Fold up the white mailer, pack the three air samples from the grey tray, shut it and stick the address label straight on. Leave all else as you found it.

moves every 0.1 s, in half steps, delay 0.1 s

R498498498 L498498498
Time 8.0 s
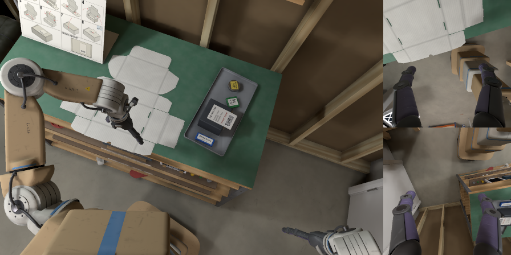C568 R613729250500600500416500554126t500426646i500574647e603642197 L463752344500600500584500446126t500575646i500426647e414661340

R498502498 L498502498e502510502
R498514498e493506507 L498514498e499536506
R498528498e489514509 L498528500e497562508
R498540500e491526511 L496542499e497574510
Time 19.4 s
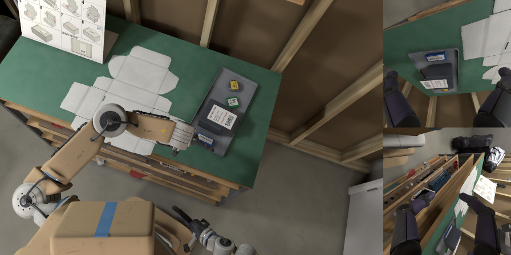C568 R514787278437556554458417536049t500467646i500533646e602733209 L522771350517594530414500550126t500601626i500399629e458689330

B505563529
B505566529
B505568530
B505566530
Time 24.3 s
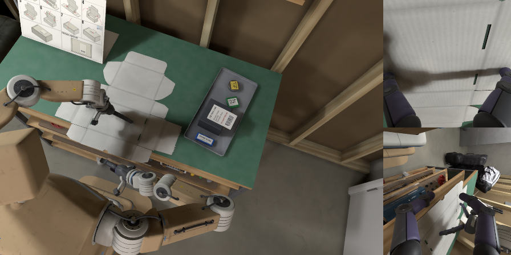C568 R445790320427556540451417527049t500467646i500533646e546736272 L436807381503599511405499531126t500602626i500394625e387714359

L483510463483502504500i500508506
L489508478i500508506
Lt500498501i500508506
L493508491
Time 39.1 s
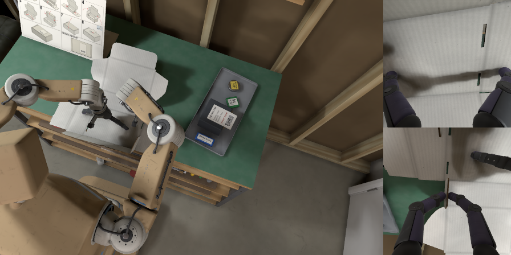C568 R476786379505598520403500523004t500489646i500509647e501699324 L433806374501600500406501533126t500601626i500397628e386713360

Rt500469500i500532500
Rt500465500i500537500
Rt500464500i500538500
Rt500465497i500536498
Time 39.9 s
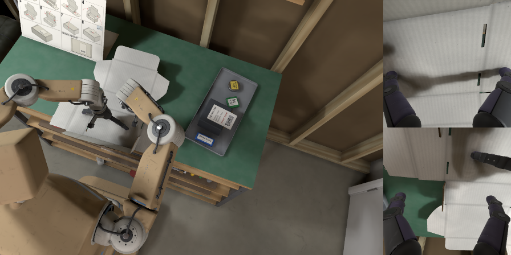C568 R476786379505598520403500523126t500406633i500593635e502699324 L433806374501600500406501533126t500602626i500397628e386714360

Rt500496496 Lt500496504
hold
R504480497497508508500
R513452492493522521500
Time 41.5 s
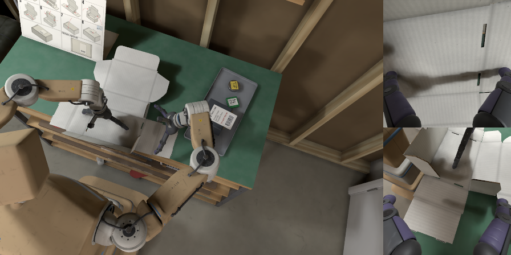C568 R488788361434575502495493600126t500399626i500602629e532717306 L433806374501600500406501533126t500601626i500397628e386714360

R483568510488510519500 Li500506504
R466550514495502509500
R450530516499498504500
R437512516500498502500
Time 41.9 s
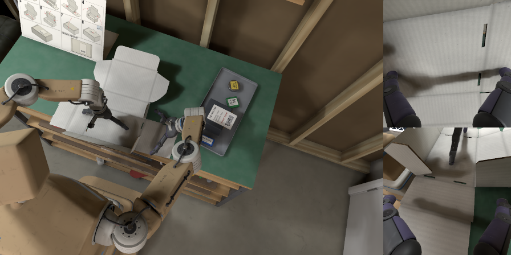C568 R485801362422562501504504600126t500399626i500602629e519728314 L433806374501600500406501533126t500602626i500398629e386714360

R440496510505498507500
R456482498512498518500 Lt500495504
R462478483515504524500 Li500504503
R459476471518512520500e577548421
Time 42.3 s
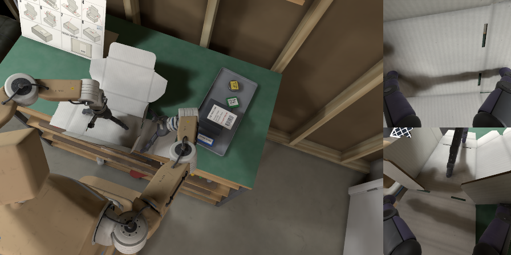C568 R474802365418557502503501600126t500399626i500603628e516732314 L433806374501600500405501533126t500602626i500399629e386714360

R460474469518516514500 Li500503503
R459472471511520506500
R464474481504518501500i500497502
R476478495502508500500i500497503 Lt500495504
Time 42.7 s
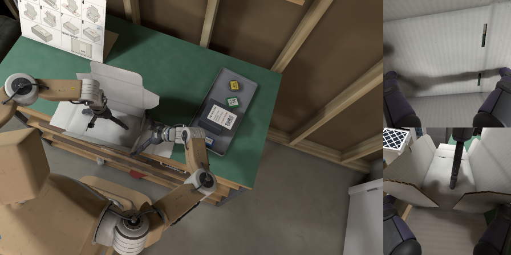C568 R468798360415547521521495598126t500398626i500604627e531743294 L433806374501600500405501532126t500602626i500397628e385713360

R486486502500500502500i500497503
R487488506498498502500
R489488507498498500500i500495504
R487486506496496499500i500494505
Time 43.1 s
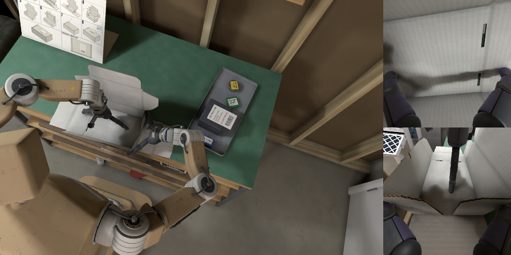C568 R467796361415547524526498597126t500398626i500606626e532745291 L433807374501600500405500532126t500602626i500397628e386713360

R487488506i500493505 Li500506505
R488490502500498500500
Rt500501500
Lt500495504
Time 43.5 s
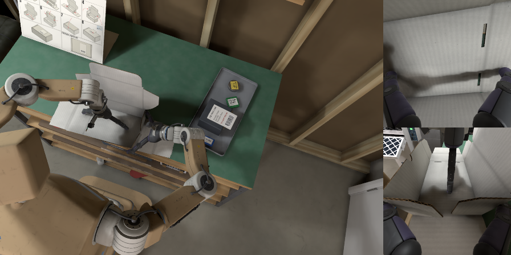C568 R467796362415547523527501596126t500398626i500601629e532745293 L433806374501600500405501532126t500602626i500397628e385713360

R486492498
Rt500503503i500493506
R486492500502494498500t500504503i500492506
R488490500
R492488501t500503502
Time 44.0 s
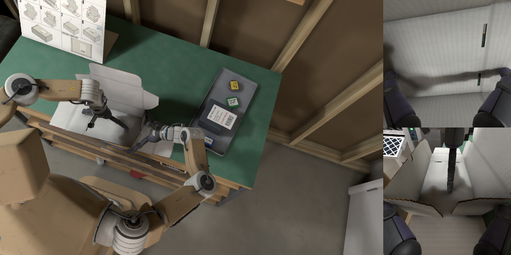C568 R467795362414546523526501597126t500400627i500601629e531745293 L433806375501600500405501532126t500602626i500397628e385713360

R494488497t500501501 Li500506505
R494488497
R496488498
R498490498
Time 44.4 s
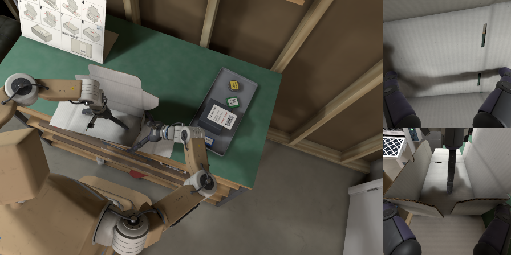C568 R467795362414546522526501597126t500402628i500599631e532744293 L433806375501600500405501532126t500602626i500397628e386713360

hold
R496492498
hold
hold
hold
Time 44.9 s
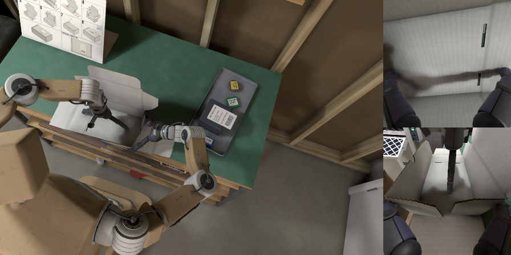C568 R467794362414547522525501597126t500402628i500598632e532744293 L433806375501600500405501532126t500602626i500397628e386713360

R490494499i500497502 Li500507505
R486496498i500499500
R484496500t500498498i500502498
R482496502t500497498i500502499
R480498501 Lt500494504
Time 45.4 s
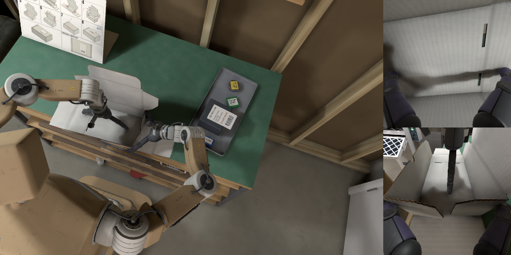C568 R467794362414547522526501597126t500401627i500599631e531744293 L433806374501600500405501532126t500602626i500398629e385713360

R476498501i500501500 Li500505504
R474498501
R474498501i500497503
R482498500i500494505
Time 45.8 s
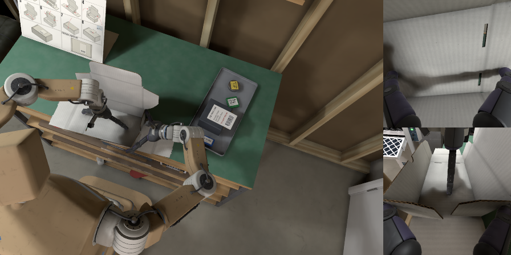C568 R466795362414546522526501597126t500398626i500605626e531744294 L433806375501600500405501532126t500602626i500399629e385713360

R488498498502496498500t500501500i500493506 Li500504503
R490498499i500492507
Ri500492506
Ri500492506
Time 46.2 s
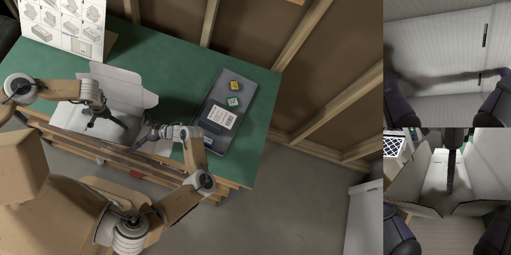C568 R466795363414546522526501597126t500399626i500605627e531744294 L433806375501600500405501532126t500602626i500399629e385713360

R486496496t500499499i500492506 Li500503503
Ri500493505
Ri500494505
hold
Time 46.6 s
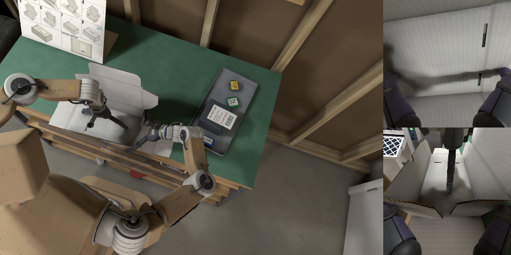C568 R466795363415547523526501597126t500400627i500601629e531745294 L432806375501600500405501532126t500601626i500397628e385713360

R488498496t500505504i500492506
R490496497 Lt500495504
R493496495
R497494496
R499494496i500492506
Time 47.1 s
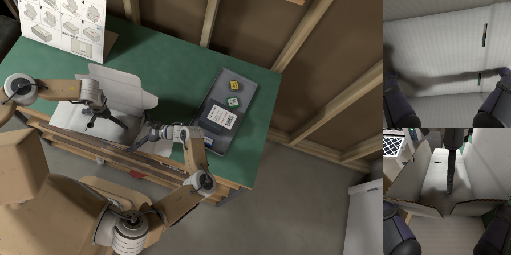C568 R466795362414547523526501597126t500402629i500600630e531744294 L432806375501600500405501532126t500601626i500397628e385713360

R501492494i500492506
R501492494i500492506
R501492496 Li500505504
Rt500501501
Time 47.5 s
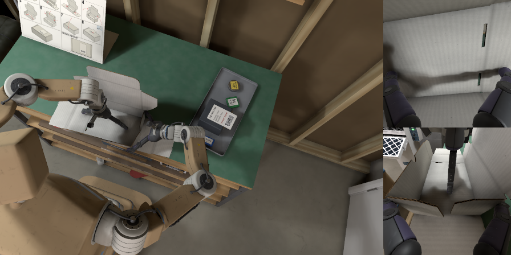C568 R467794362414547522525501597126t500404630i500597632e532744294 L432806375501600500405501532126t500601626i500397628e385713360

hold
hold
R492496497i500498501
R488498498t500500499i500501500
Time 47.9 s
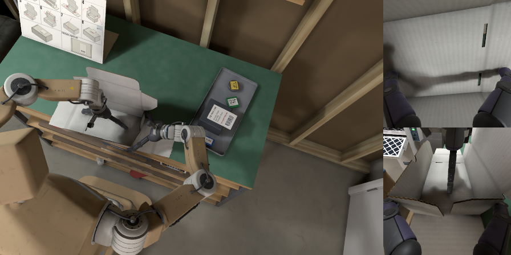C568 R467794362414547521525501597126t500404631i500597633e532743294 L433806375501600500405501532126t500602626i500398629e385713360

R486498500t500497498i500502499
R484498500t500497498i500501500
R482498500 Li500504503
R482498502
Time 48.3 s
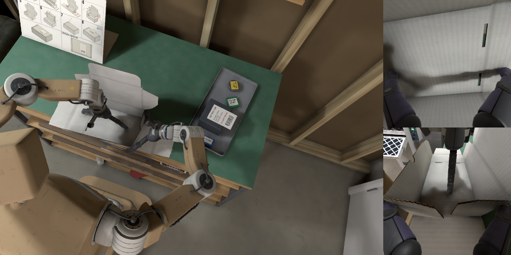C568 R466795362414547522525501597126t500400628i500604627e531744294 L433806375501600500405501532126t500602626i500398629e385713360

R478498501i500494505
R476498501i500493506 Lt500494505
R482498500t500503502i500492507 Li500503502
R488498498i500491507 Li500502502
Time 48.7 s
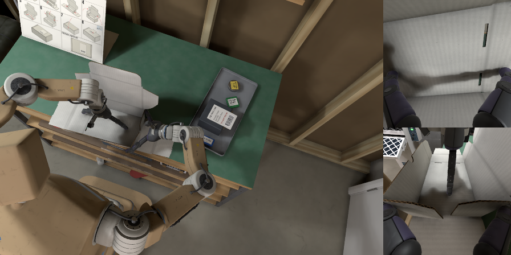C568 R466795363414547522526501597126t500399626i500605626e531745294 L433806375501600500405501532126t500602626i500399629e385713360

R488498496t500504503i500490508
Ri500490508
Ri500491507 Li500502502
Ri500490508 Lt500493505
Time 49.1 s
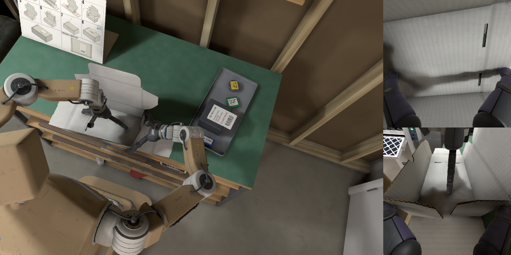C568 R466795363414547523526500597126t500401627i500602628e531745294 L433806375501600500405501532126t500602626i500398629e385713360

R488498498
R492498497t500503503i500490508
R494498497i500489509
R494498497
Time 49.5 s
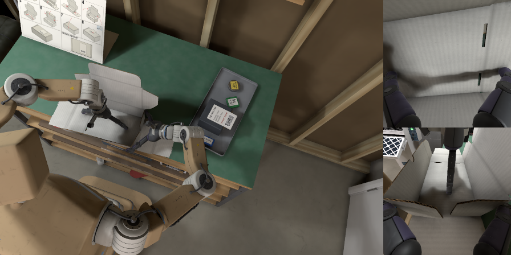C568 R466795363414547523526500597126t500401628i500602629e531745294 L432806375501600500405501532126t500601626i500397628e385713360

Ri500489508
hold
hold
R493496495t500504503i500492506
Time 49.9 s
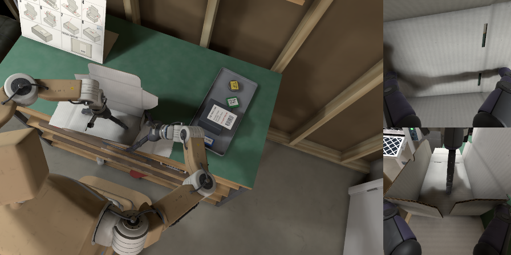C568 R466795363414547523526500597126t500402629i500600631e531744294 L432806375501600500405501532126t500601626i500397628e385713360

R495494495t500505504i500494505 Li500504503
R499492496t500504503i500495504
R501492496t500502501
R501492496t500501501i500493505
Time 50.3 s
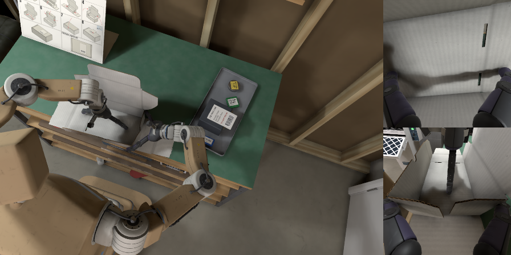C568 R467794362414547522525500597126t500405631i500599631e531744294 L433806375501600500405501532126t500601626i500398629e385713360

hold
R499494496
Rt500501501i500494504 Lt500494505
Ri500494504
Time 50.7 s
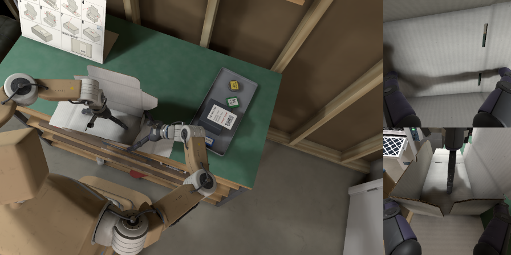C568 R467794362414547521525501597126t500406632i500597632e531744294 L433806375501600500405501532126t500601626i500398629e385713360

Rt500502501i500494504
Ri500494504 Li500502502
Rt500502501
Ri500494504
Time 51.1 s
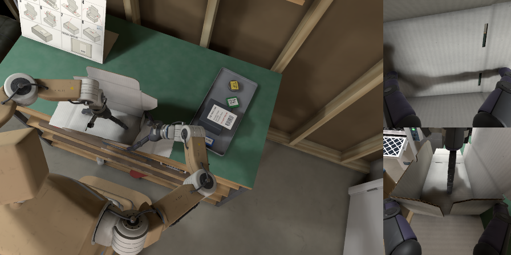C568 R467794362414547521525501597126t500407633i500596633e531743294 L433806375501600500405501532126t500602626i500398628e385713360

Rt500502502i500493505
Ri500492505
Rt500503502i500490506 Lt500493505
Rt500505503i500489506 Li500503503
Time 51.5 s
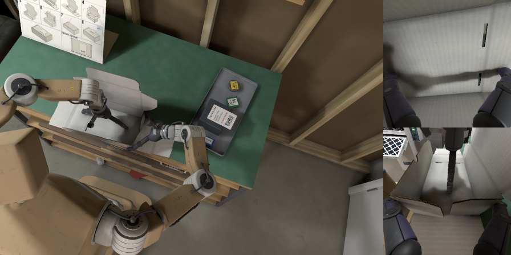C568 R467794362414547521525501597126t500407633i500594634e531743294 L433806375501600500405501532126t500602626i500397628e386713360

Rt500505503i500489506
Rt500505503
Rt500507505i500487506
Rt500507505i500487506
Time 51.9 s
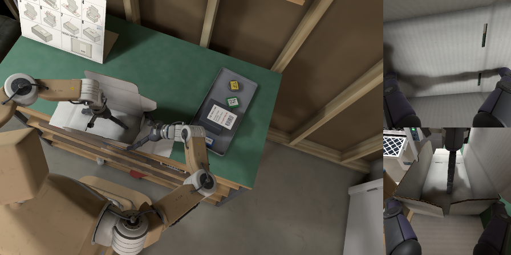C568 R467794362414547521525501597126t500411636i500589637e531743294 L432807375501600500405500532126t500601626i500397628e386713360

Rt500507504i500486506 Li500505504
Rt500508504i500486506 Lt500494505
Ri500485507
Rt500507504i500484507
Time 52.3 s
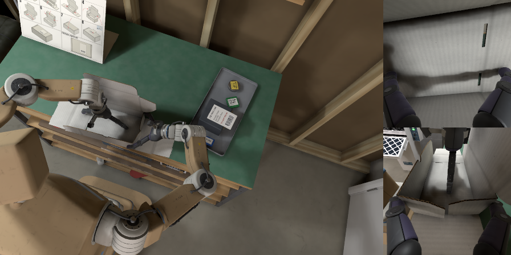C568 R468794362414547521524501597126t500416639i500584638e531743294 L433806375501600500405501532126t500602626i500397628e386713360

Rt500508504i500483508 L497504494500498500500t500490509i500511507
R495502495t500509504i500481508 L489472493497498494500t500487511i500514509
R495504495t500510505i500479508 L475434493496496487500i500513509
R493504495t500511505i500478508 L461400489491494475500t500486510i500511508
